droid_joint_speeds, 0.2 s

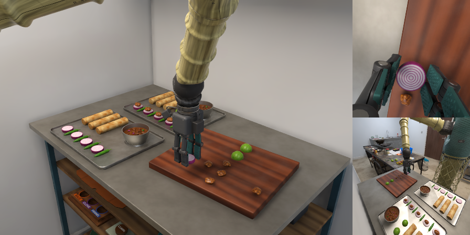R joints 122 51 18 109 -82 -42 -36, 644 -433 93, 0 0 -100, 98 -22 0, 44. Torso joints 800. Base. Camera -115 -866 639, 76 48 -43, 53 -85 0

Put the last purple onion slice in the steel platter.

[-0.08, -0.34, 0.10, 0.24, -0.11, 0.10, 0.60, 0.62, -0.002, 0.000, 0.000, 0.00]
